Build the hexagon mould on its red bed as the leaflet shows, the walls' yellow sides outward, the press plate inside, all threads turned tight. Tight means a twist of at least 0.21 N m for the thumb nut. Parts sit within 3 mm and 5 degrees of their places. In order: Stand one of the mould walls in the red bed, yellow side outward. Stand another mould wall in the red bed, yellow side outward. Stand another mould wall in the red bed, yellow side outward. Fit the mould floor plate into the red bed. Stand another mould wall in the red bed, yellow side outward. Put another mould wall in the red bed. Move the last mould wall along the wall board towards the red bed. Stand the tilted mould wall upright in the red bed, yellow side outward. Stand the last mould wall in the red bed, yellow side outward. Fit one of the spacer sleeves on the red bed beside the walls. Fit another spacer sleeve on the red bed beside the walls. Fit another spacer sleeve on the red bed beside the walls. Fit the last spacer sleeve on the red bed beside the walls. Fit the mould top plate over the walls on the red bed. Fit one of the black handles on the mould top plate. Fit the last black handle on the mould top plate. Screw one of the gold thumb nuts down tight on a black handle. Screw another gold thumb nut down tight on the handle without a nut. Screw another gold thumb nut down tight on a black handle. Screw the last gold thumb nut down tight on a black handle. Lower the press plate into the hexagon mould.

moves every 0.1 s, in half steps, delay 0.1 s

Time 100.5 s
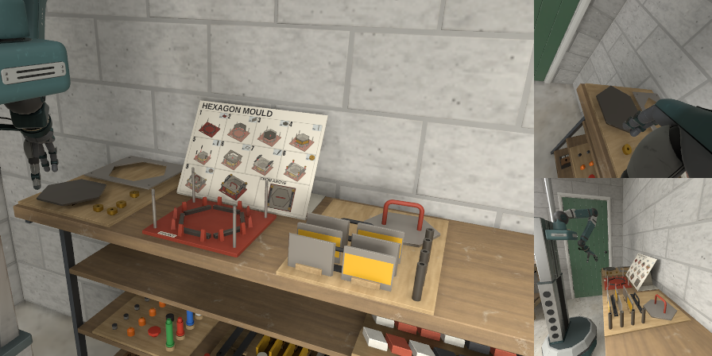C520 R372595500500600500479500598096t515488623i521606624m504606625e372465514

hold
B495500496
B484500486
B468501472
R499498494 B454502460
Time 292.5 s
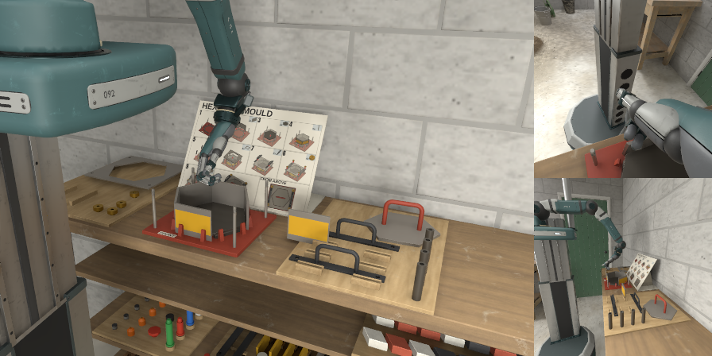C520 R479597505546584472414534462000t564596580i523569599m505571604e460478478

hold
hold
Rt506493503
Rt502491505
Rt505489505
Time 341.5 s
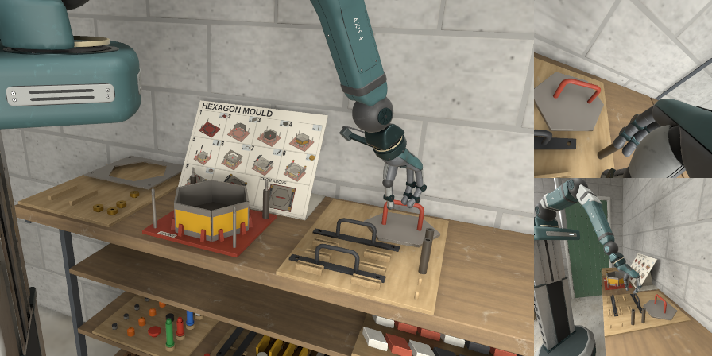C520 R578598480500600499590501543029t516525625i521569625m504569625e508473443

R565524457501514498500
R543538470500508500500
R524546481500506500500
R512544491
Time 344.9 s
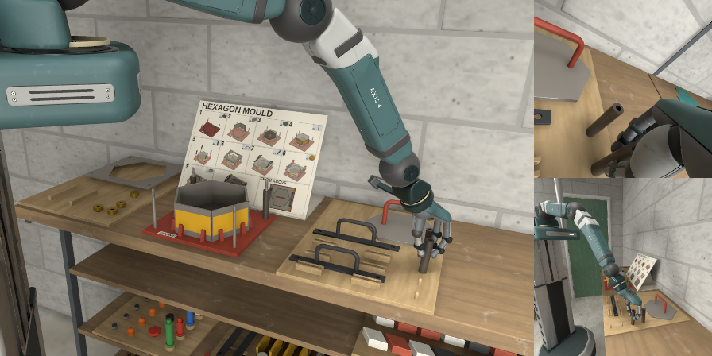C520 R588621473500600500593500537010t515535624i521560626m504559625e511500439

R498438499
R500420500
R500404500500500500500t501510497i500492497m501496498
R496400502t501511497i500491497
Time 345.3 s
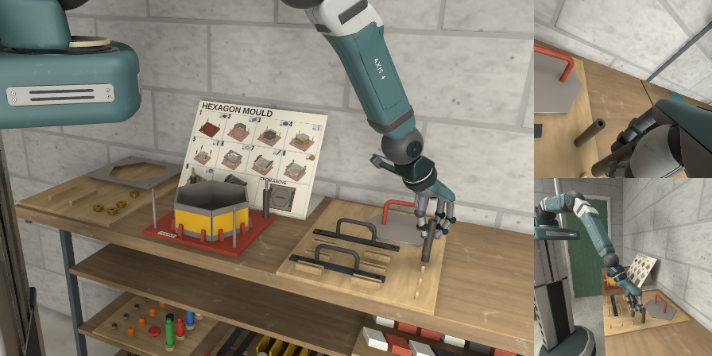C520 R588605473500600500593500536010t515535624i521560626m504559625e512484439

R488410503500498500500
R472430507497494500500t502512497
R453452509497492500500
R429472514497490500500
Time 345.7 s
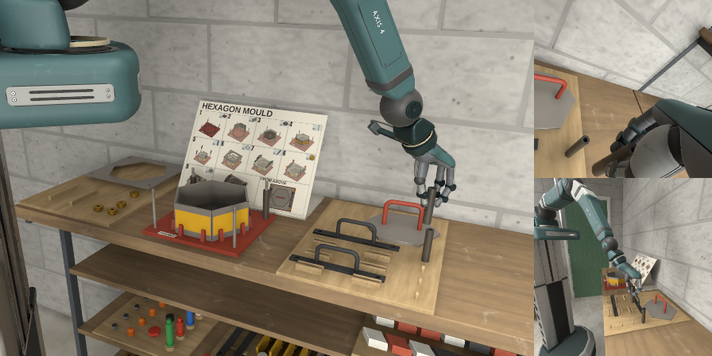C520 R583591474501600499592500540009t514535625i522559625m504559625e509468439

R407488520497486500500
R395498523496482499500
R389500524496482499500
R389500524497482500500
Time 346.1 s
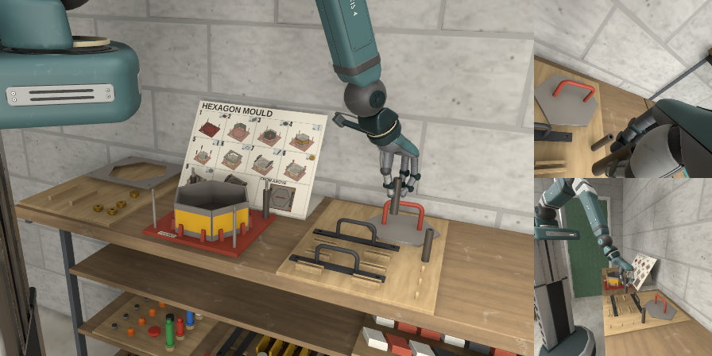C520 R563589478502600497587499550009t514535625i522559625m504559625e503458444

R389500524497482500500
R389500524497482500500
R386500524499482502500
R386500524500482500500
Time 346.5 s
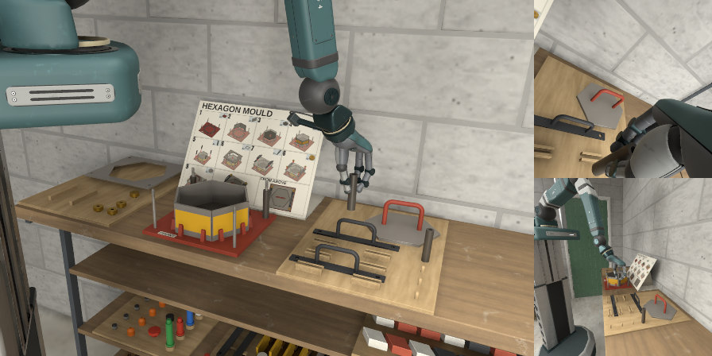C520 R540589482503600496580500560009t514535625i522559625m504559625e497452450

R386500524500480500500
R388500525502480501500
R385500526500480503500
R385500526500480503500
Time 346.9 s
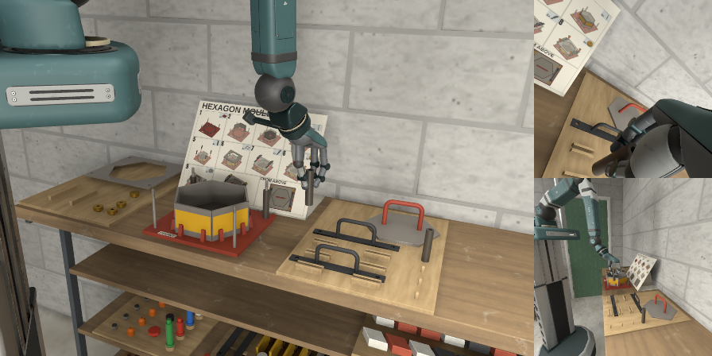C520 R518589487504600497571500571009t514535625i522559625m504559625e489449457

R386500524502480504500
R389500524502482504500
R392500523502480504500
R401504521502482504500t503512496
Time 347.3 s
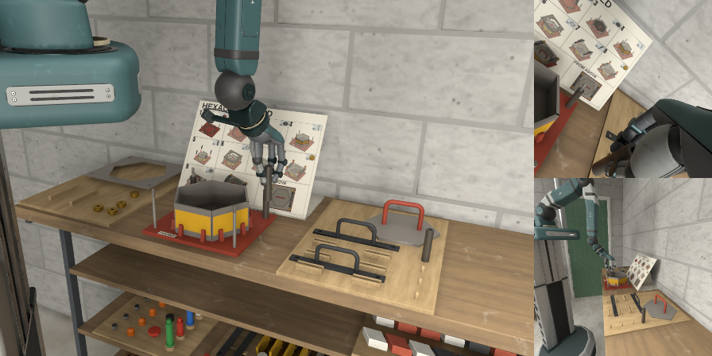C520 R495589491502600498560500580009t514535625i522559625m504559625e479448466

R417510517502486504500
R442516514502490504500
R466520509
R485518504502498501500
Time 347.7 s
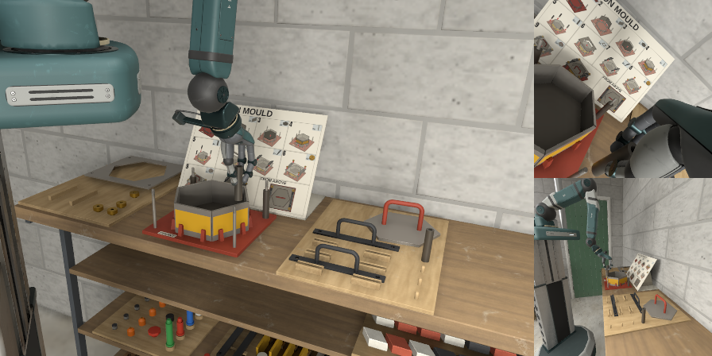C520 R483592494500600500554500584009t515535625i522559626m504559625e474451472

hold
hold
hold
R498502503
R498506503500498500500
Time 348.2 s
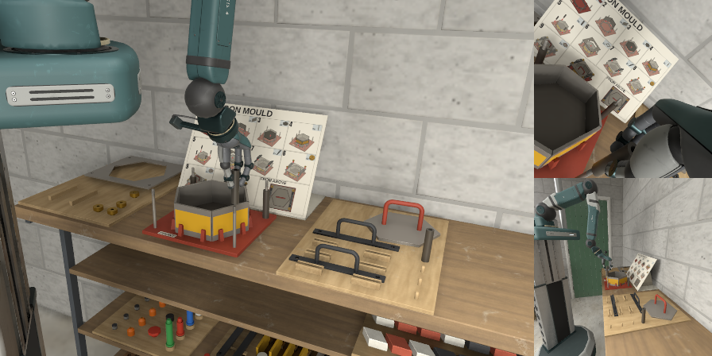C520 R482593494500600500553500585009t515535625i522559626m504559625e473453473

R498508503
R499506502
R500506500
R501510498
